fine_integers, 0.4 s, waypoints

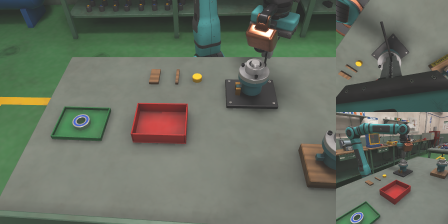R 451 180 145, 1 0 -100, 43 90 0, 4. Camera 1178 55 662, -67 -16 -73, -16 98 -7
45142,17990,14540,6903,30553,-16,425

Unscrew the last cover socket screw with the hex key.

45457,18229,14427,20745,23497,-104,39
